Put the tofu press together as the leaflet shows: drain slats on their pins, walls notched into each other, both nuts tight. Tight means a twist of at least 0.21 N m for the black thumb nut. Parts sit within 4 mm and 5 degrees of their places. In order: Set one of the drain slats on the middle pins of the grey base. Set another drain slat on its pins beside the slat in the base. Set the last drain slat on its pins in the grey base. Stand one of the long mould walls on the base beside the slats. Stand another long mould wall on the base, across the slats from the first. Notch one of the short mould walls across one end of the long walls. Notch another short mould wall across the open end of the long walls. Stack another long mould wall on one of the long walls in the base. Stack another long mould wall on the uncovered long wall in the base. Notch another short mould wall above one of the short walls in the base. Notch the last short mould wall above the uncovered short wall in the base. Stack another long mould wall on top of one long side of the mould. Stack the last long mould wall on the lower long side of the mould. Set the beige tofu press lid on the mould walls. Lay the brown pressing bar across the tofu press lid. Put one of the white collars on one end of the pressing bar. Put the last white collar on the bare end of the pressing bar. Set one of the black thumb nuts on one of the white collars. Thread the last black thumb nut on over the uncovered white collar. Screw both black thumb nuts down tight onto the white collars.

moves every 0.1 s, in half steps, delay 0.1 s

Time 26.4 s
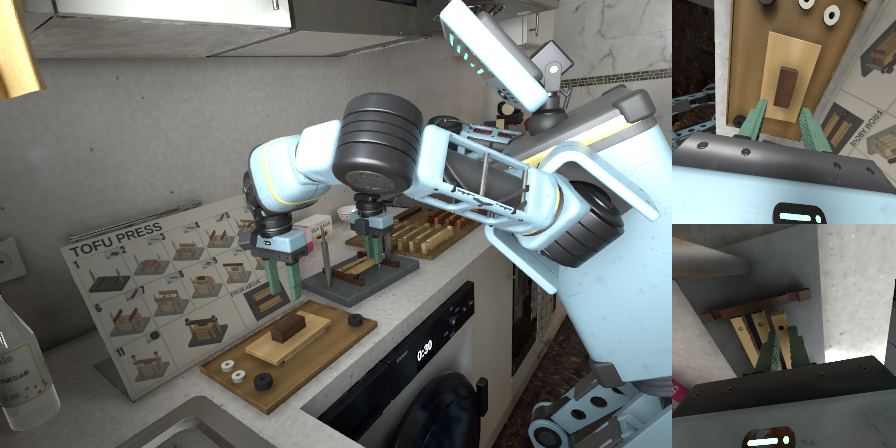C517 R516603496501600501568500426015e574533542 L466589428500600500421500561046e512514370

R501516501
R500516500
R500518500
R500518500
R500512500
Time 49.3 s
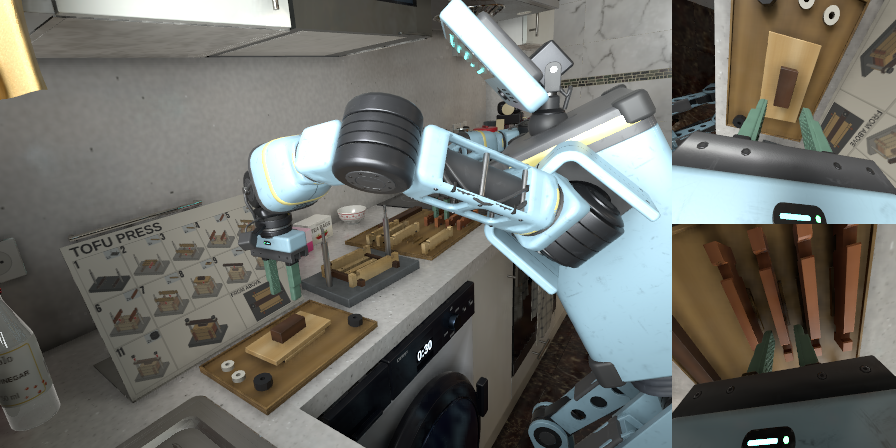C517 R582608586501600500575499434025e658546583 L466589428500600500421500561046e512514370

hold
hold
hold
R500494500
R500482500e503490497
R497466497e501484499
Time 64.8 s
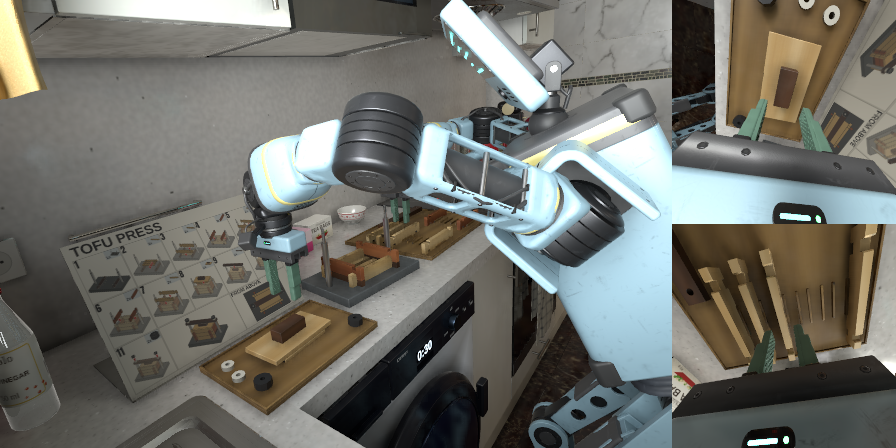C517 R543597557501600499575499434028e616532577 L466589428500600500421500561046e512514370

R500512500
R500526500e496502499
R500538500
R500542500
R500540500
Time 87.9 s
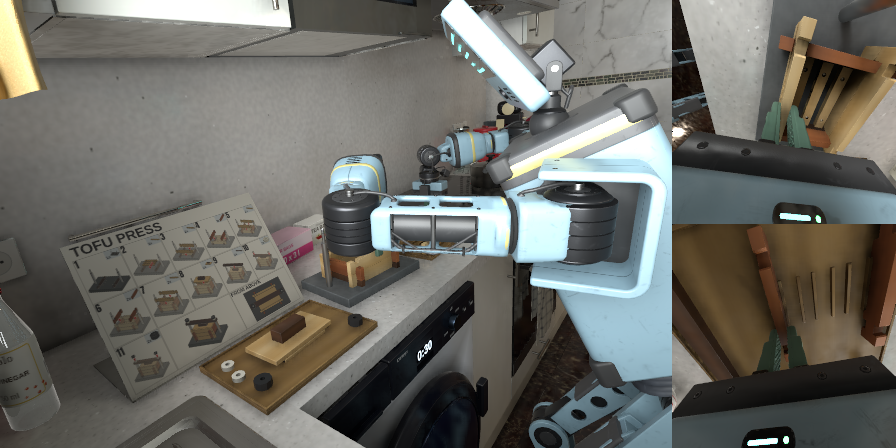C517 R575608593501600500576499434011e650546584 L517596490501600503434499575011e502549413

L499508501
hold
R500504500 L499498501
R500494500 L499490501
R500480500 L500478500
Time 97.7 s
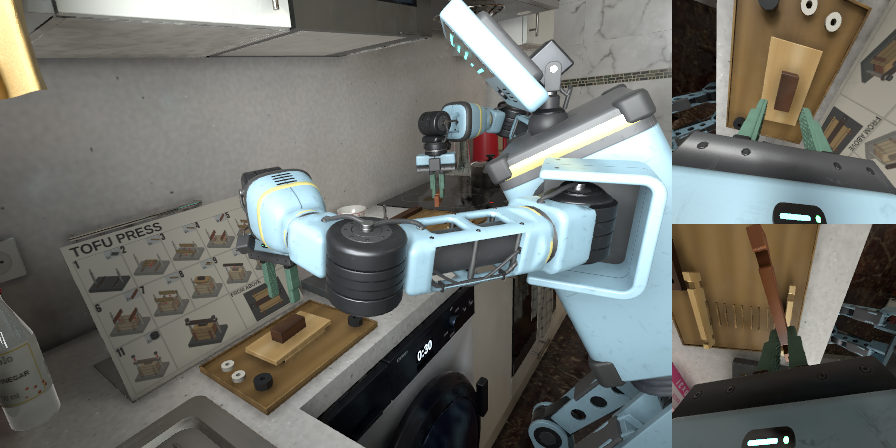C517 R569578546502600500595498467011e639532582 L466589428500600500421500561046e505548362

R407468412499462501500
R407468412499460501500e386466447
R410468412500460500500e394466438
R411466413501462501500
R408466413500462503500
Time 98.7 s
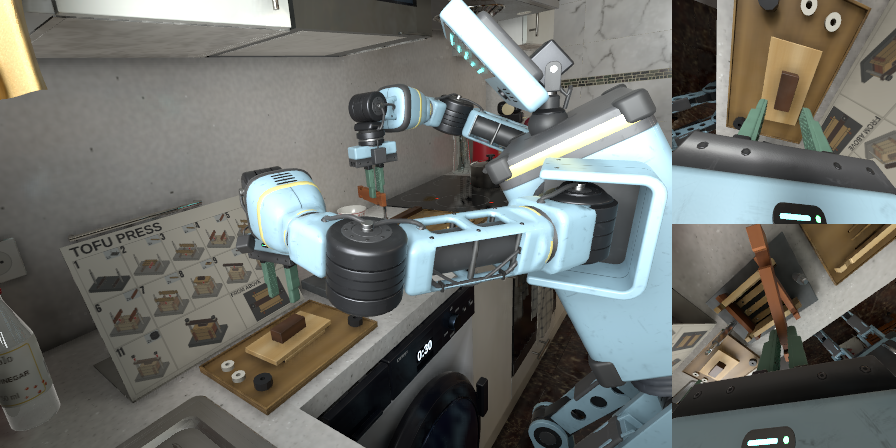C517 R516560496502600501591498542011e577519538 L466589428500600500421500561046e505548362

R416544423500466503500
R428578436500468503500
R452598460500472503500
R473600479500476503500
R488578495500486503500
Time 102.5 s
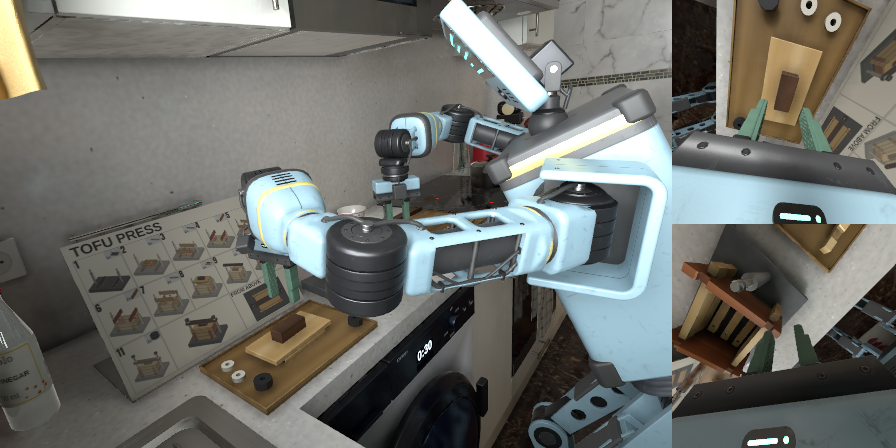C517 R536584501500600501600500505028e586526555 L466589428501600500421500561046e505548362

R585522576500560497500
R580522585499560499500
R574522595499560499500e601514561
R567526597500554497500e601518552
R558526589501546499500e590524540
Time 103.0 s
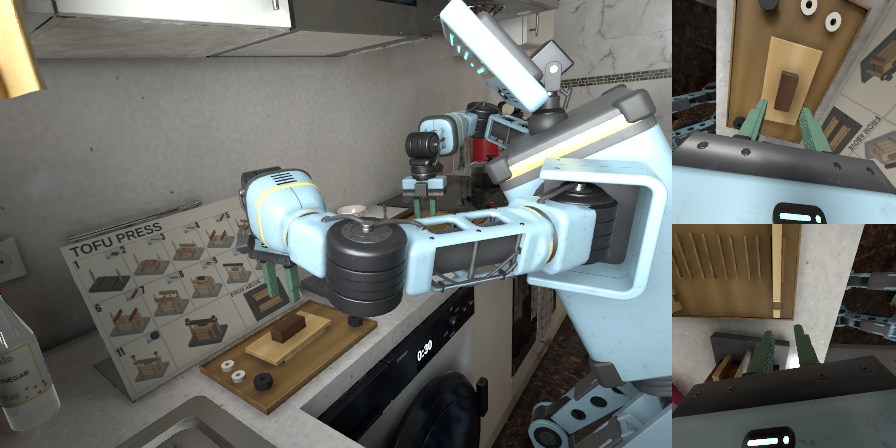C517 R557590523500600500588499452028e611527573 L466589428500600500421500561046e505548362

R545528572501536499500e575522530
R527526545501518499500
R513520522
R505512507
R501504501500500500500
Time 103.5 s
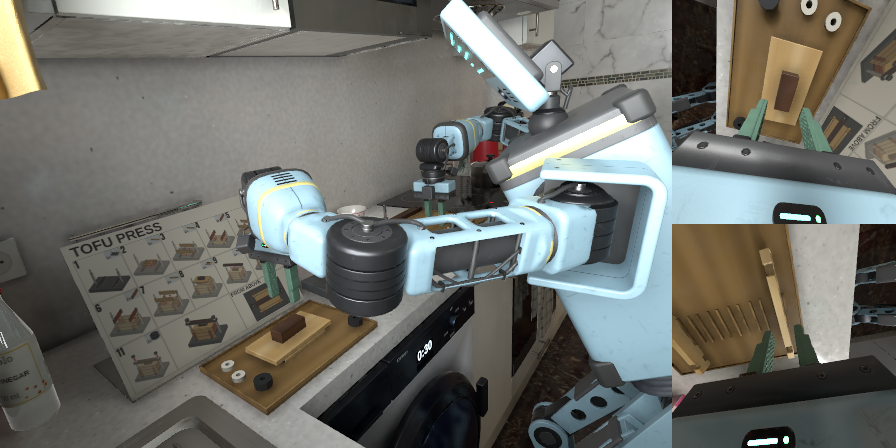C517 R566596537501600500576499435028e627532580 L466589428501600500421500561046e505548362

R500500500
hold
R499504501500500500496
R499516501
R499530501
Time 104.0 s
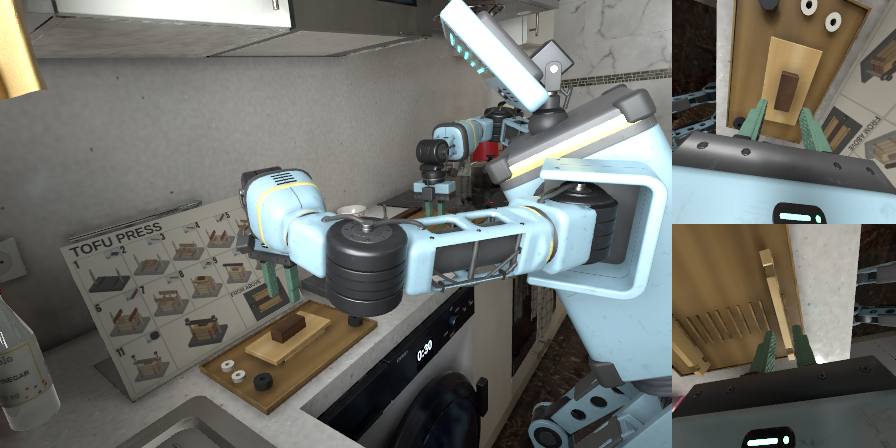C517 R566597537501600500576499435024e628533581 L466589428500600500421500561046e505548362

R499540501
R500544503
R500538500
R500526500500502500476
R500514500
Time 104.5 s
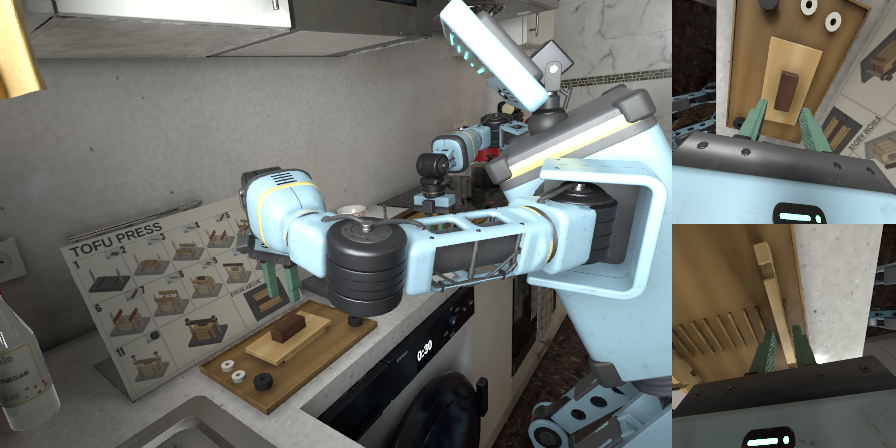C517 R566607537501600500576499434024e626537581 L466589428500600500421500561046e505548362

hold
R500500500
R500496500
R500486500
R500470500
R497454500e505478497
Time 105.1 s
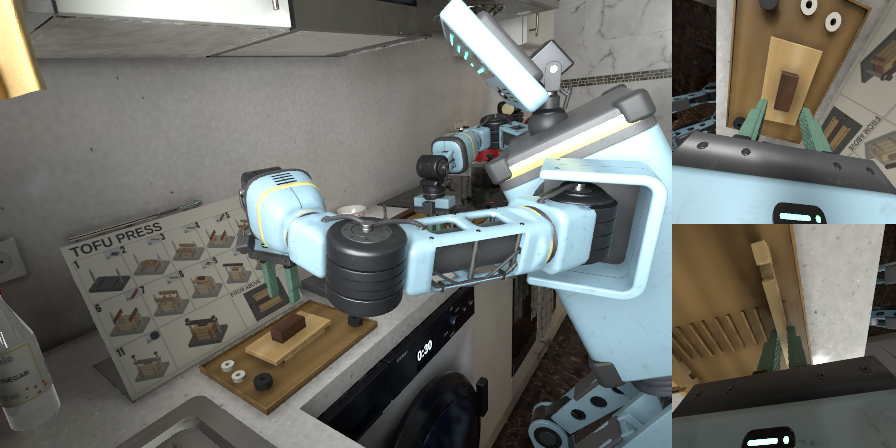C517 R566607537501600500575499434011e626538581 L466589428501600500421500561046e505548362

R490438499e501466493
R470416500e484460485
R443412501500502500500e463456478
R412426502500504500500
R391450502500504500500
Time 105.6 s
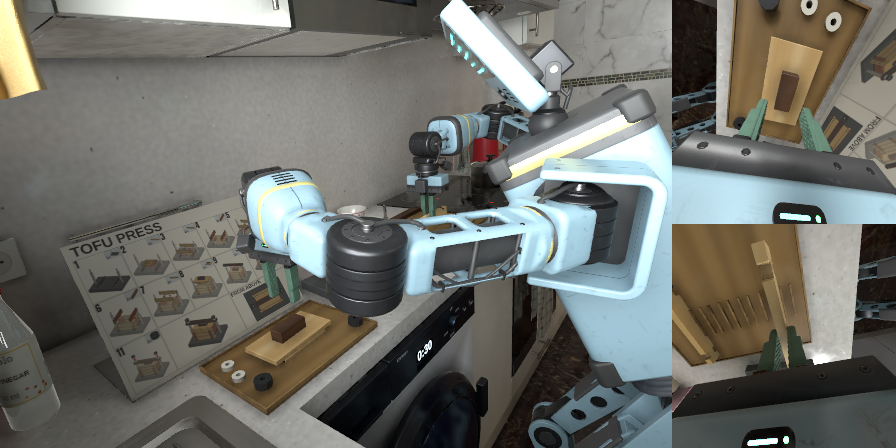C517 R559589538501600500575499433011e623529578 L466589428500600500421500561046e505548362

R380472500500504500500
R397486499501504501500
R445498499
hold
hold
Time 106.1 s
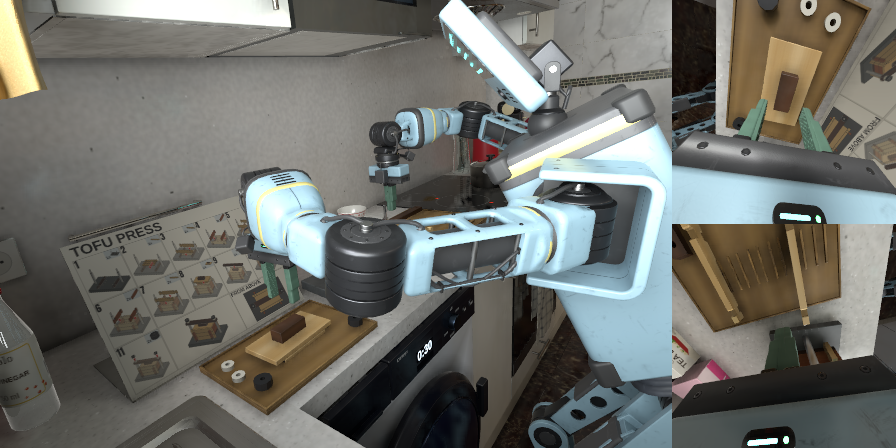C517 R534581538502600500572499431000e603526569 L466589428501600500421500561046e504548362

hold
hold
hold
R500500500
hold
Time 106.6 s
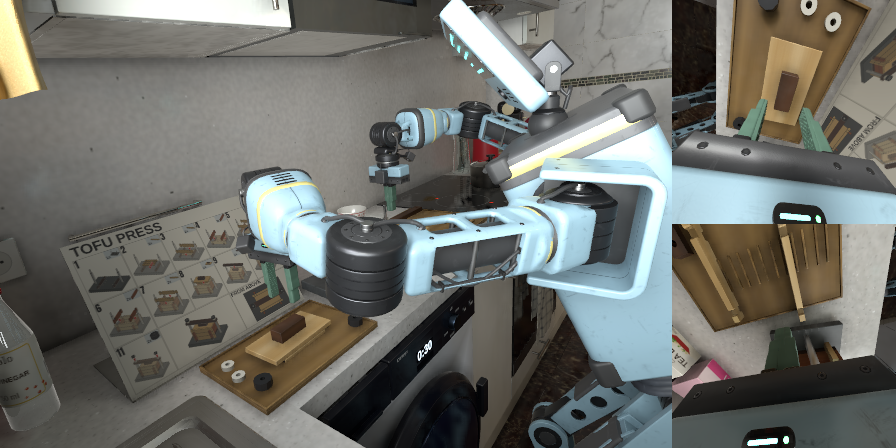C517 R534581538501600500572499431000e604526569 L466589428500600500421500561046e505548362

R503502500
R509508502
R520516504500498500500
R537530509499496501500
R549542511499496501528
R552550511497496500500
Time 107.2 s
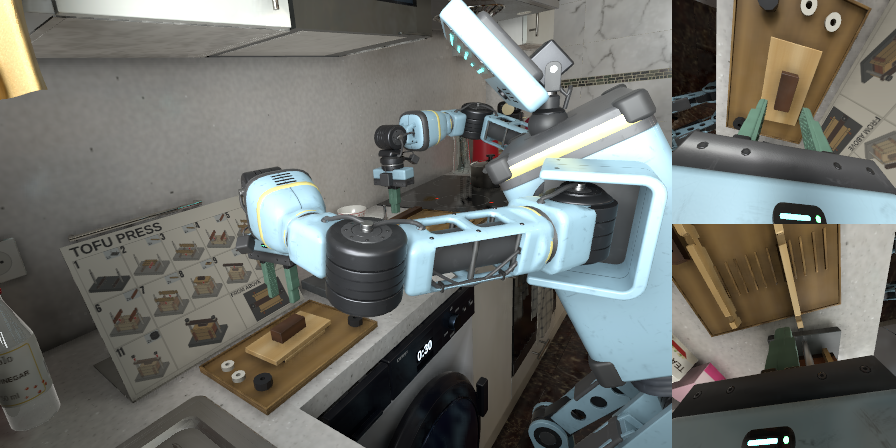C517 R540586539500600500574500432000e610529574 L466589428501600500421500561046e505548362

R545548510
R529538507500498500500
R514524502500498500500
hold
hold
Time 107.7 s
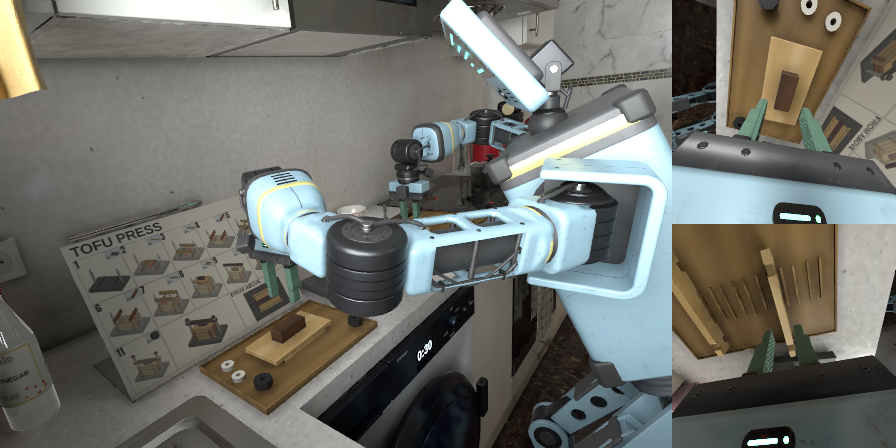C517 R548596541500600499575499434028e615533577 L466589428500600500421500561046e505548362

R499500501
hold
R500506500
R500518500
R500530500
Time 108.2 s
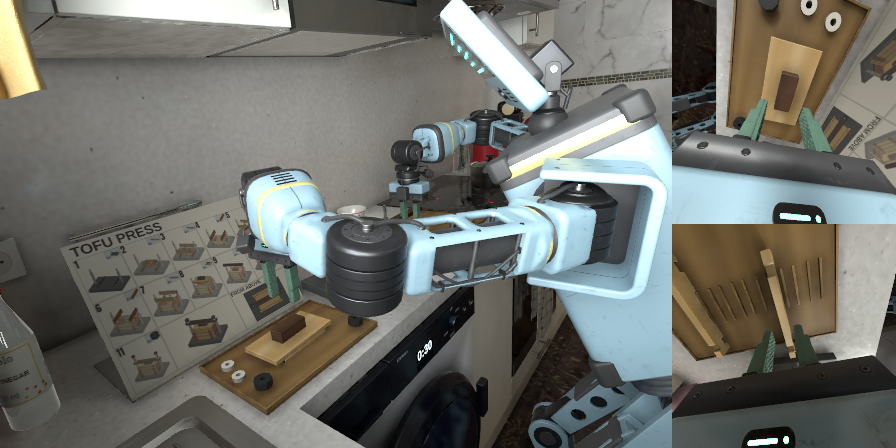C517 R548596541500600499575499434028e615534577 L466589428500600500421500561046e505548362

R500540500e496514502
R500544500e496512502
R500540500
R500530500
R500518500
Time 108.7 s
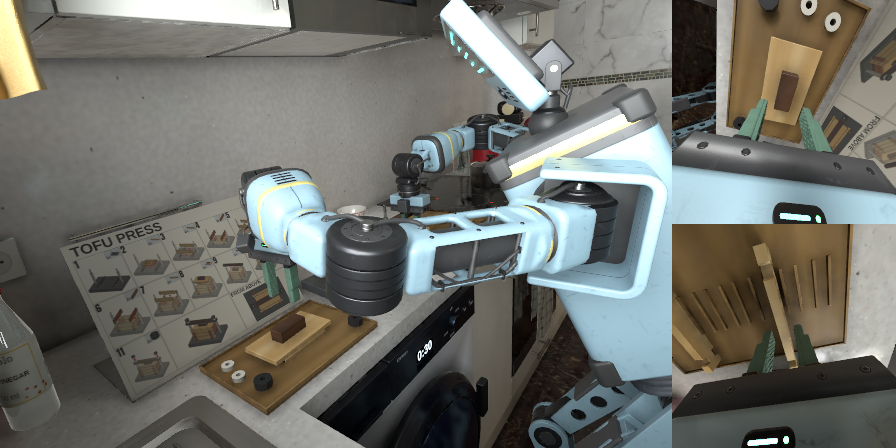C517 R548606541500600499575499434028e614537578 L466589428500600500421500561046e505548362

hold
hold
R500498500500498500472
hold
hold
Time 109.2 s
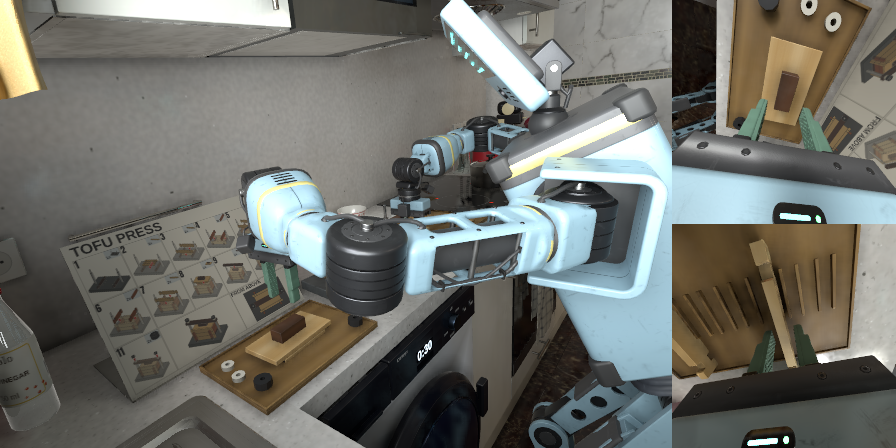C517 R548608541500600499575499434022e614538578 L466589428500600500421500561046e505548362

hold
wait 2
R500490500
R500478500
R500462500
R497448497
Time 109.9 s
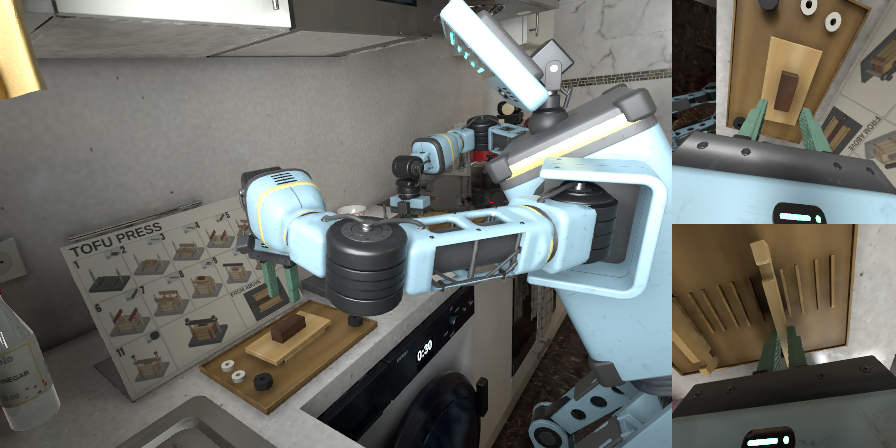C517 R548605541500600499576499435011e615537578 L466589428500600500421500561046e505548362

R487426497499502499500
R473408492499504499500e480456480
R445412483501504499500e455452466
R419430474503506500500
R400460465503506500500
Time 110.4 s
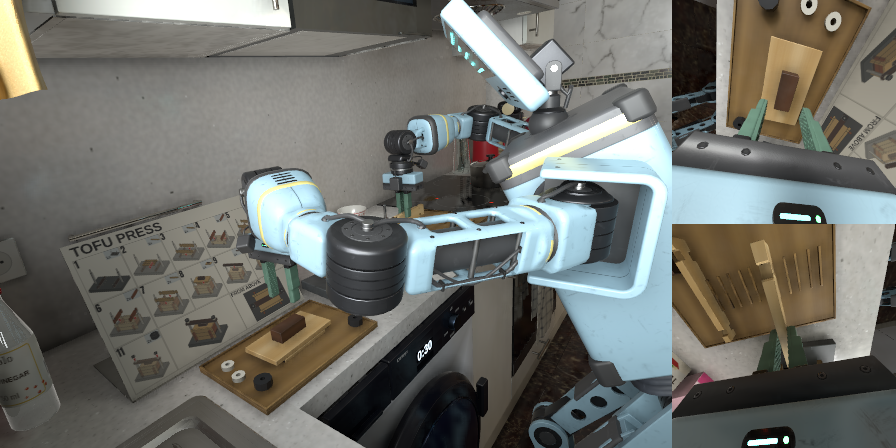C517 R539584538501600499574498433011e606527571 L466589428500600500421500561046e505548362

R391486460501506501500
R394502448501506501500
R399504437501506501500
R408506426501506501500
R414506419501506501500
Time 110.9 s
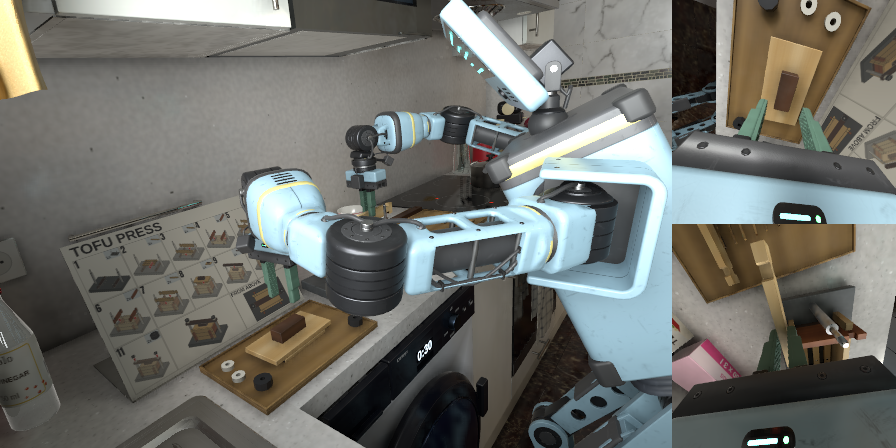C517 R512581525501600500570499428011e580528549 L466589428500600500421500561046e505548362

R429506421501504501500
R443504428501504501500
R463504448
R477504469
R491502486
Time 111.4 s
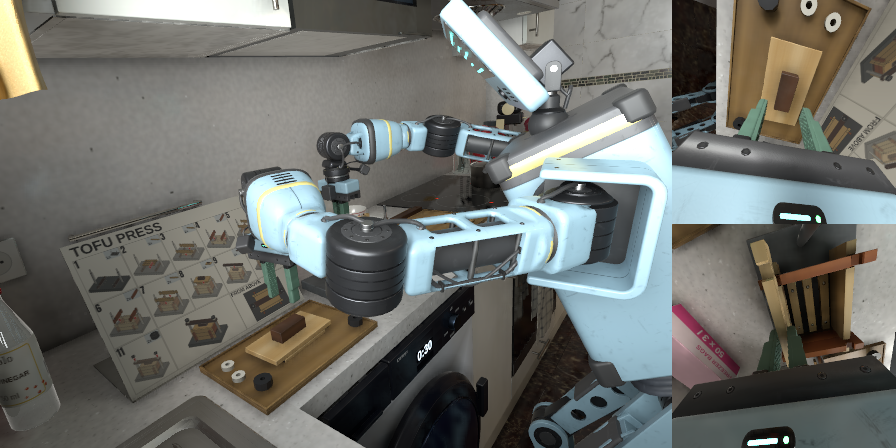C517 R497582508501600501567500426011e569531531 L466589428500600500421500561046e505548362

hold
R500500500
hold
hold
R500506500
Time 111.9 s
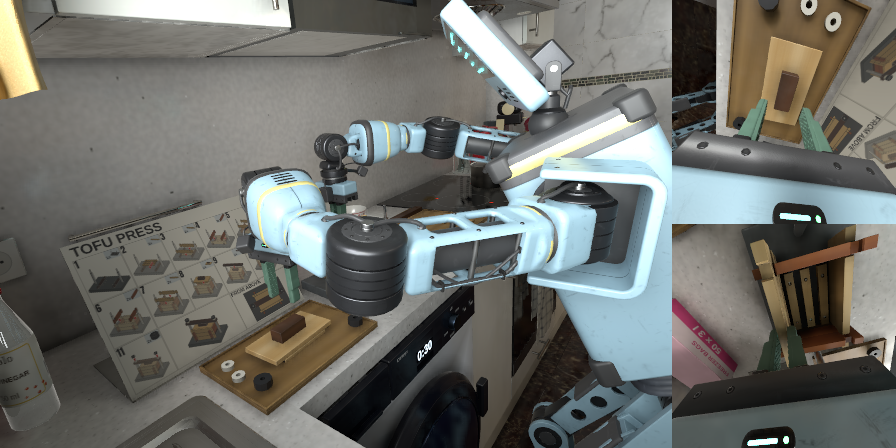C517 R495582506501600501567500426011e568532529 L466589428500600500421500561046e505548362

R500510500499498501500
R500514500
R500514500
R500516500
R500518500e500502503
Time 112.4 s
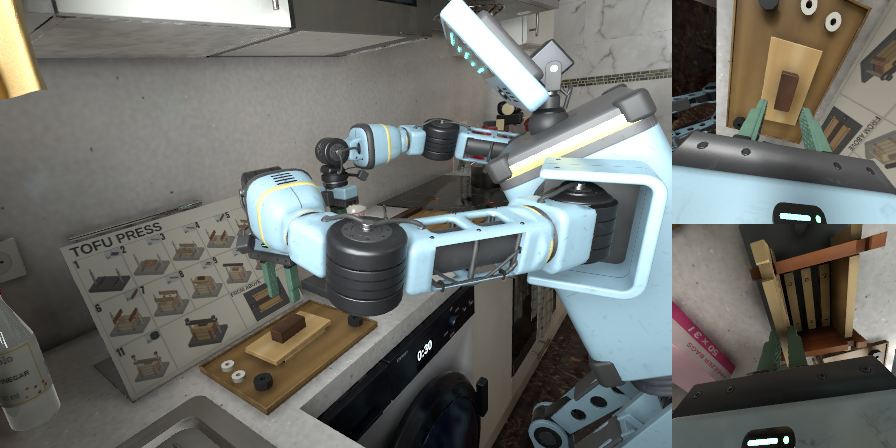C517 R495585506500600500568500426011e568533530 L466589428500600500421500561046e505548362

R500520500e499502501
R500516500
R500510500
hold
hold
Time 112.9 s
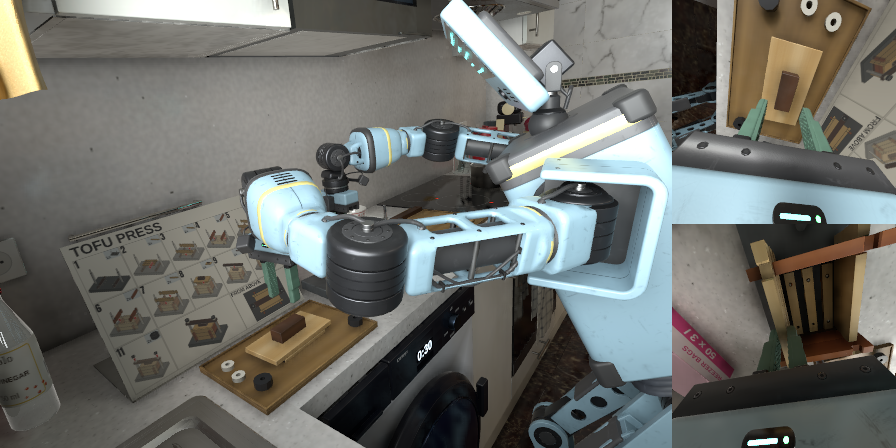C517 R495588506500600500568500426011e568534530 L466589428500600500421500561046e505548362

R500508500500500500510
hold
hold
hold
R500496500
R500488500
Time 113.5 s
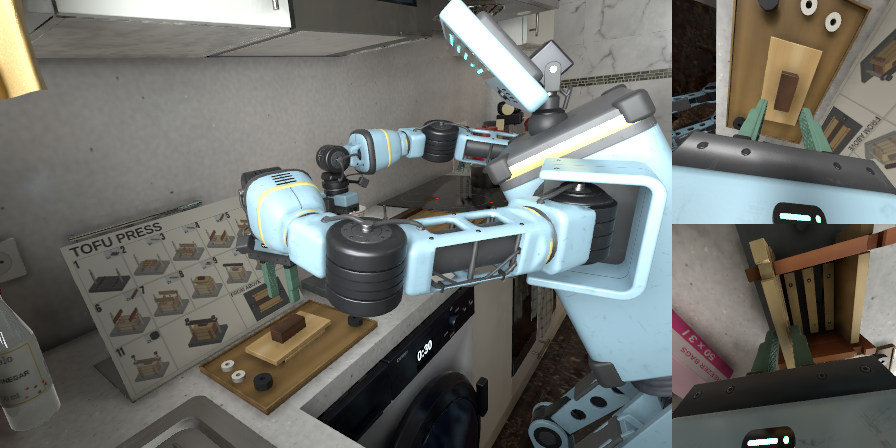C517 R495589506500600500568500426021e568534530 L466589428501600500421500561046e504548362

R500478503
R503464505
R508456515500500500507
R523472550499498499500
R542492585499496499500
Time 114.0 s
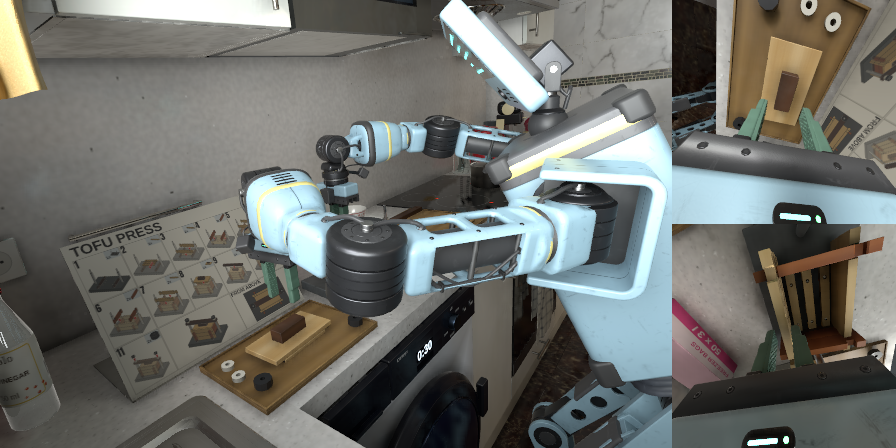C517 R496582507500600500568500426024e569531531 L466589428500600500421500561046e505548362

R552504607500496500500
R555504610500494500500
R553504606500494497500
R553506606501494499500e561496567
R553510606500494500500
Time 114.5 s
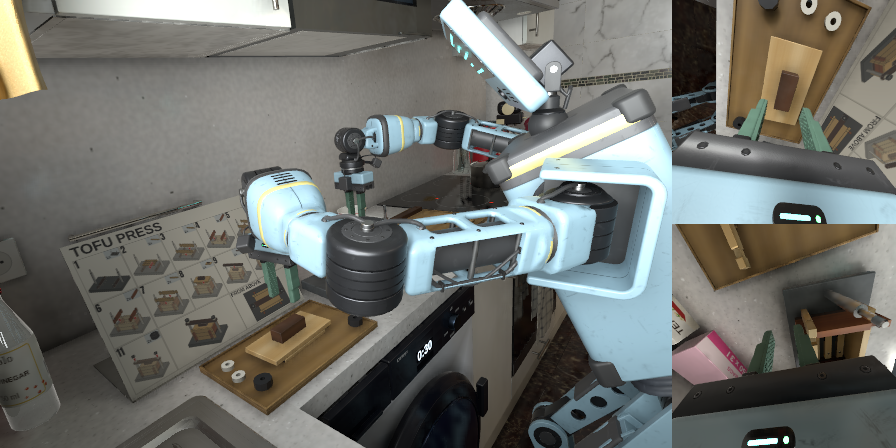C517 R509582534500600499571499429028e583530553 L466589428500600500421500561046e505548362

R553512609500494500500
R552522607500494497500
R550534600500494497500
R542546583
R531554562500496500500
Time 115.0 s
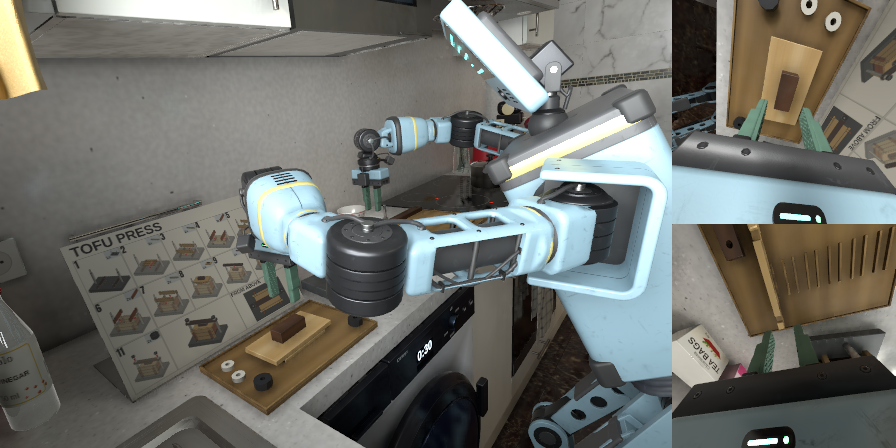C517 R523587562501600499575499434028e599533569 L466589428500600500421500561046e505548362

R518548534
R506534514
R500516503
hold
hold
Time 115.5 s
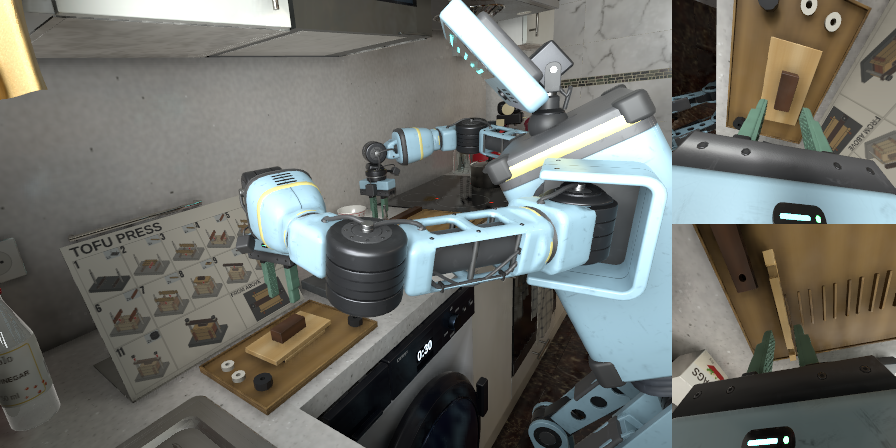C517 R528597571501600499576498435028e604538573 L466589428500600500421500561046e504548362

R501514496501502501500
R501528496
R503538497500502500500e499508501
R501542499
R500538497
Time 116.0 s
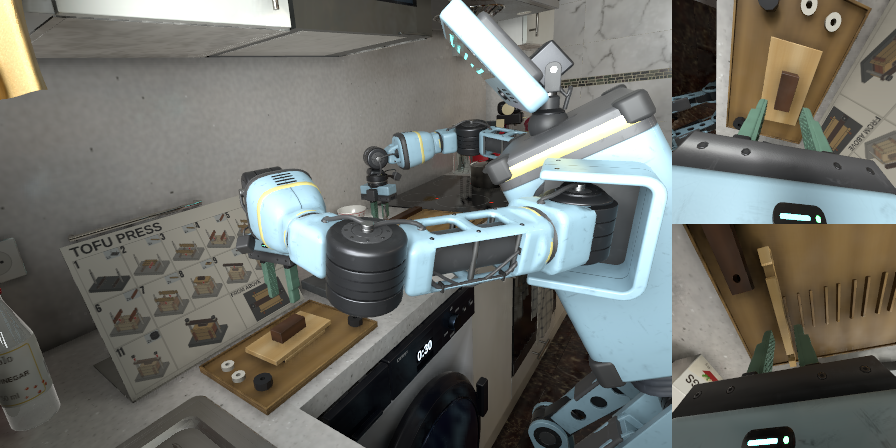C517 R528602570501600500575499434028e604540573 L466589428500600500421500561046e504548362

R500532500500500500472
R500518500
hold
hold
R500498500
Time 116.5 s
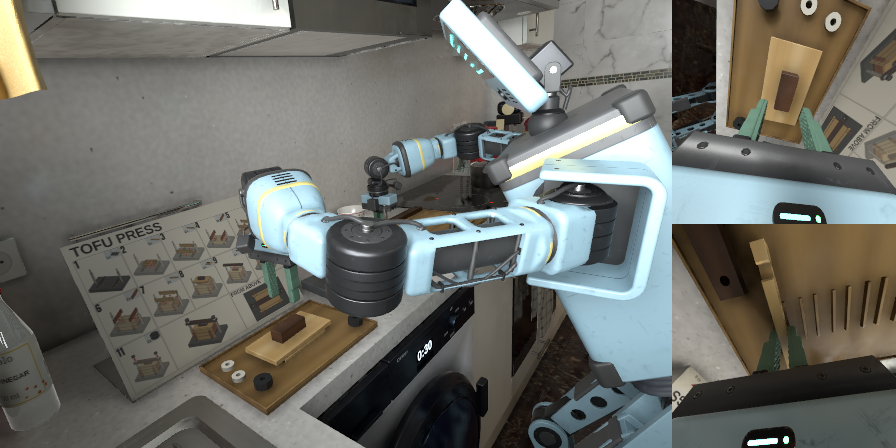C517 R528609570501600500575499434011e603542573 L466589428500600500421500561046e504548362

R500488500
R500474500
R500456497
R499442489
R495422469501502499500
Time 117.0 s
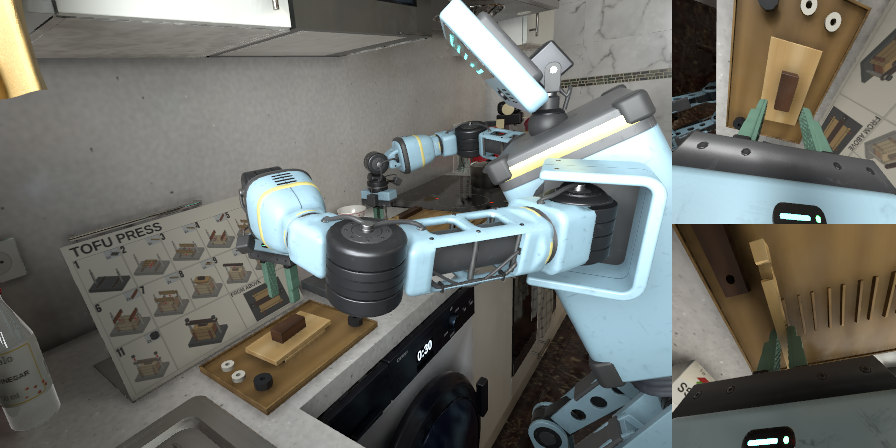C517 R528602570501600500575499434011e604539573 L466589428500600500421500561046e504548362

R490408448
R484410424500504500500
R482418406500504500500e474448466
R481432398500504500500
R481440392500504500500
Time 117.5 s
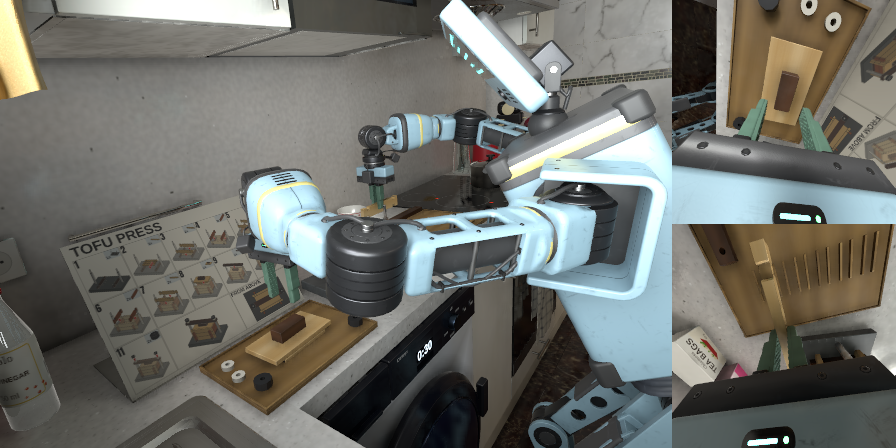C517 R525582554501600500573500432011e600529568 L466589428500600500421500561046e504548362

R481450386499504499500
R479452382500504500500
R478456384500504500500
R477458381500504500500
R479466379500504500500e454472425
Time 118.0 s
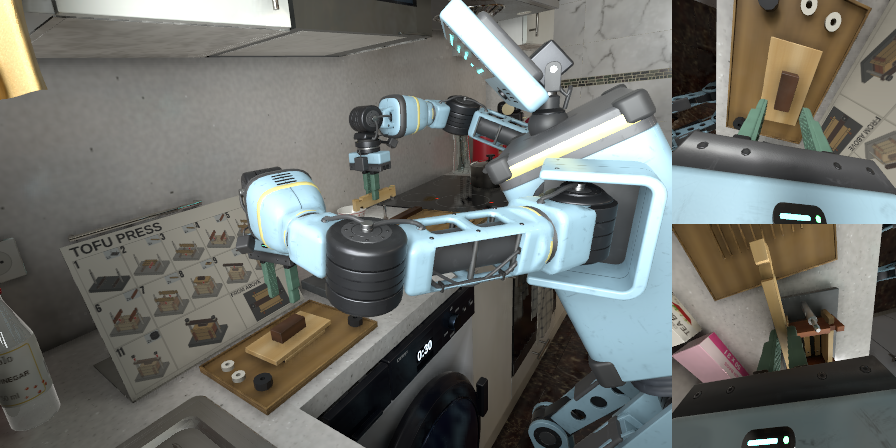C517 R519566520501600501570500429011e586519550 L466589428501600500421500561046e505548362

R477480381500504500500e457476422
R478510384500504500500
R480544396
R487574427500502500500
R493582459499504501500
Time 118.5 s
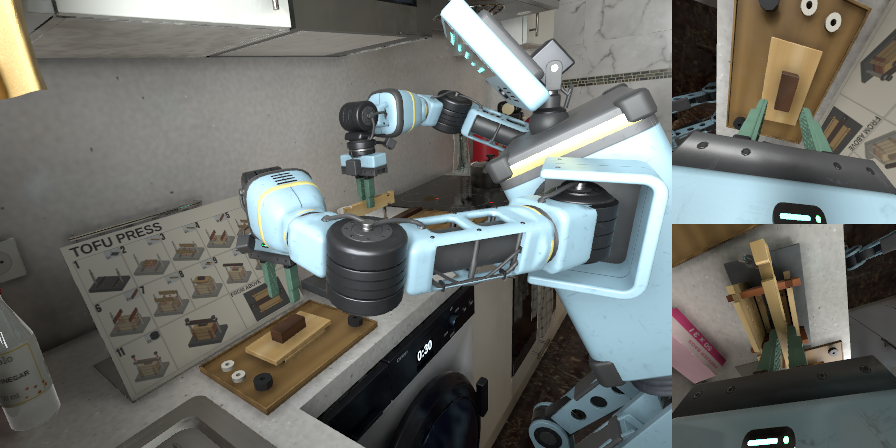C517 R514567492501600502568500427011e576517534 L466589428501600500421500561046e505548362

R498568485
R500544497
R500520500
hold
hold
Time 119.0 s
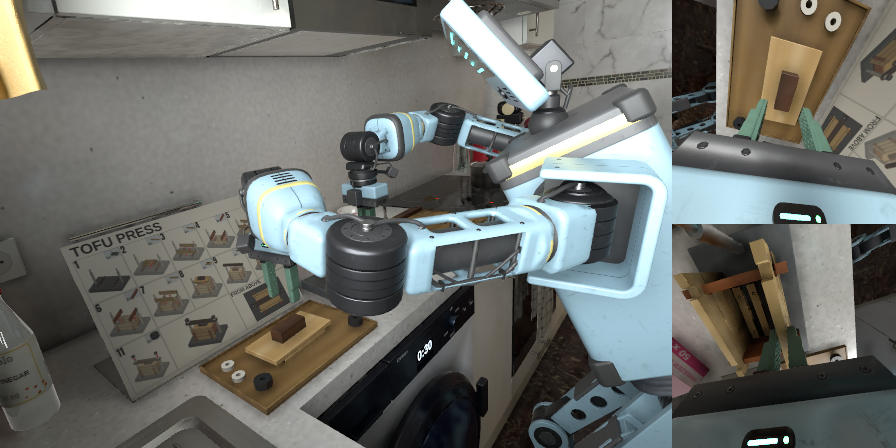C517 R513582487501600501567500426011e573524533 L466589428500600500421500561046e505548362

hold
R500504500499500499500
R500510500500498497500
R500514500500498497500
R500516500
R500516500
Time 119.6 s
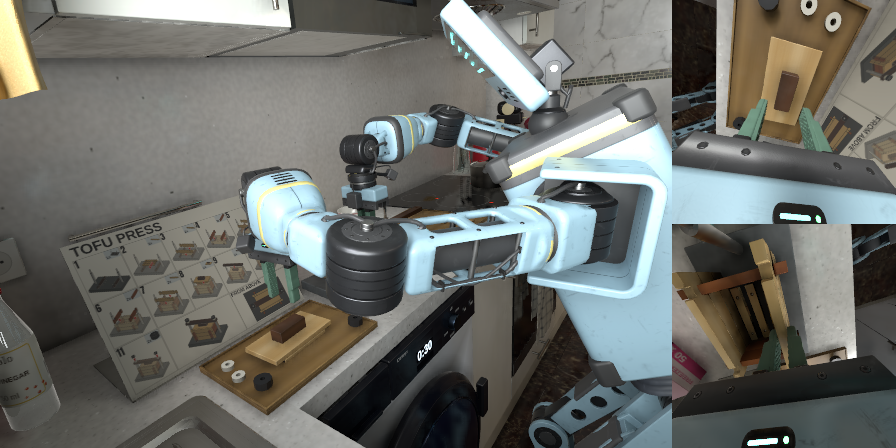C517 R513584487502600501568499426011e572525533 L466589428500600500421500561046e505548362

R500516500
R500518500
R500516500
R500510500
hold
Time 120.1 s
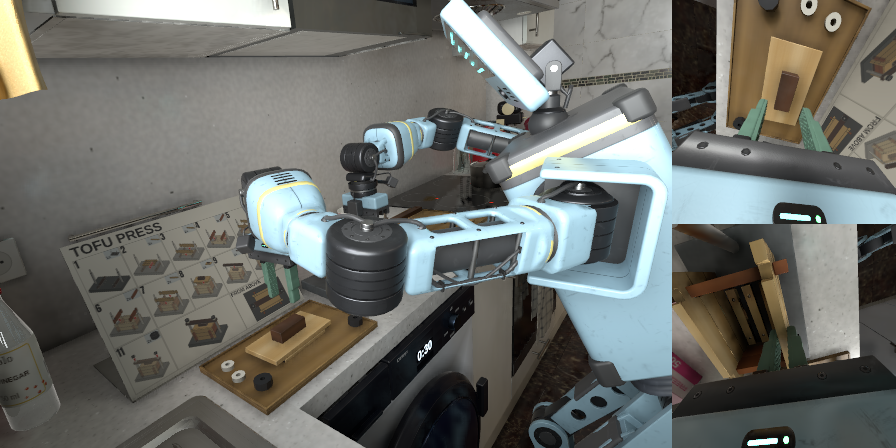C517 R513589487502600501568499426011e571527534 L466589428500600500421500561046e505548362

hold
hold
L500514503
L500530503
L500544506500502500500
